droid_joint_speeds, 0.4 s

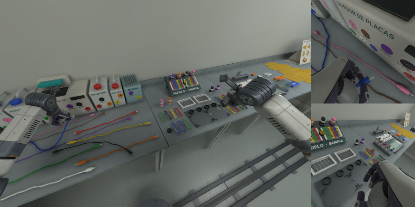R joints 39 62 -26 123 43 -96 84, 529 -341 195, 19 22 -96, 74 -67 0, 13, tips 18 27 107, 18 67 107, 6 44 74, -10 40 66, -22 39 60. L joints 22 56 -6 92 42 -97 101, 535 518 71, 27 -37 -89, 1 -92 39, 0, tips 19 -36 105, 18 -59 107, 7 -45 62, -10 -42 56, -22 -42 51. Torso joints 714. Base. Head 0 43. Camera 133 0 581, 73 0 -68, 0 -100 0

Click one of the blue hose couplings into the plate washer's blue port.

[0.00, 0.00, 0.00, 0.00, 0.00, 0.00, 0.00, 0.86, 0.000, 0.000, 0.000, 0.000, 0.000, 0.000, 0.000, 0.000, 0.000, 0.000, 0.000, 0.000, 0.000, 0.000, 0.000, -0.12, -0.04, 0.22, -0.28, 0.03, 0.02, 0.29, 1.00, 0.000, 0.000, 0.000, 0.000, 0.000, 0.000, 0.000, 0.000, 0.000, 0.000, 0.000, 0.000, 0.000, 0.000, 0.000, 0.000, 0.000, 0.000, 0.000, 0.00, 0.00]
